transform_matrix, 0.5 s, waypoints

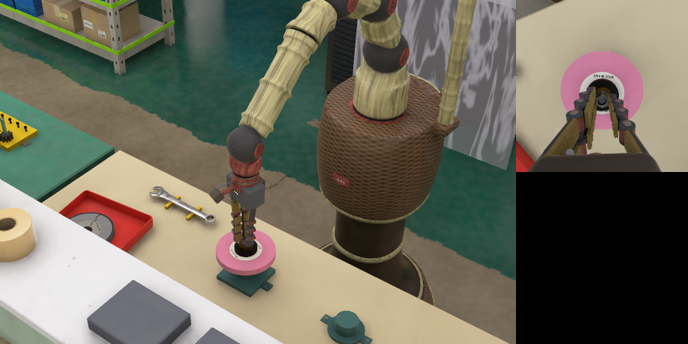R 703 71 140, 1 0 -100, 20 98 0, 19. Camera 1714 1014 1431, -59 -52 -62, -67 74 0
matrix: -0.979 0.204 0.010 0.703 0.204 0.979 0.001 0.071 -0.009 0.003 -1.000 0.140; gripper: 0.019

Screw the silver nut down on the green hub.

matrix: -0.604 0.797 0.013 0.703 0.797 0.604 0.001 0.071 -0.007 0.011 -1.000 0.140; gripper: 0.014
